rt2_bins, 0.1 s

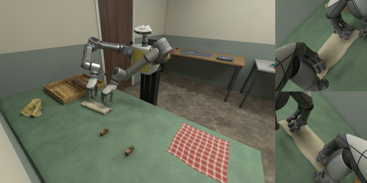R 718 -17 867, -6 -3 -100, 91 41 -7, 24, tips 15 31 134, 25 71 135, 6 71 135, -11 71 131. L 697 124 868, -7 1 -100, -98 21 7, 23, tips 15 -31 134, 25 -71 135, 6 -71 135, -12 -71 131. Base. Camera 1196 766 1410, -70 -52 -50, -61 79 3

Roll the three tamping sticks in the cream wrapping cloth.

0 131 127 128 128 128 126 182 127 125 128 128 131 128 128 131 128 128 131 128 129 130 128 127 125 133 183 127 131 128 128 125 128 128 126 128 128 126 128 128 128 128
